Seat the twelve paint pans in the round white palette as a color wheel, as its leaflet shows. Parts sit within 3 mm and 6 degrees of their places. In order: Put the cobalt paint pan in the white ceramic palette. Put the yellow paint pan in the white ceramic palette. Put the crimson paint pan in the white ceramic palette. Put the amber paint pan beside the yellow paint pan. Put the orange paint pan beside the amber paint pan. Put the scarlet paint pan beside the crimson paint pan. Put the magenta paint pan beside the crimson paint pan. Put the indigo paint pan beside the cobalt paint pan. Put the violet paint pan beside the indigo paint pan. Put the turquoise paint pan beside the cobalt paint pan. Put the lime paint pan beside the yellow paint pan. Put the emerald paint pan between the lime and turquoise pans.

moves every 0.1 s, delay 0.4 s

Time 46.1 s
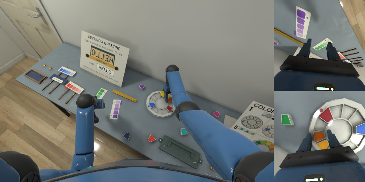C557 R560704366510594466404500472053e555633307 L443690346498593536401502489053e448656247 E500557

R488495482519496504500
R482498474522494505500
R478500468525493505500
R475499460523492504500
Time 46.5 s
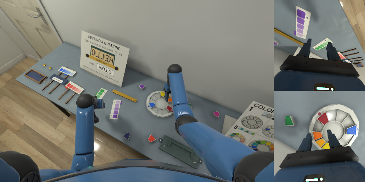C557 R557698362506599486405501468053e555646290 L443690346498593536401503489053e448656248 E500557

R472498452517491503500
R470499447509491503500
R470501445502490503500
R470503444498490504500
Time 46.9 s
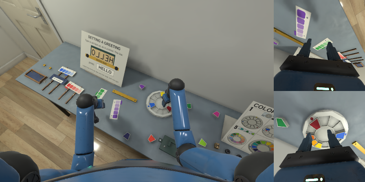C557 R548697348499598521409508460053e555655257 L443690346498593536401503489053e448656247 E500557

R469504444496490505500
R471507447497490506500
R474512453499491506500
R481512466501493505500
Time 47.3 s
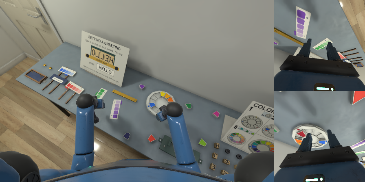C557 R535697324491596527415507448053e560654232 L443690346498593536401503489053e448656248 E500557

R489508481502496503500
R494505491
hold
hold
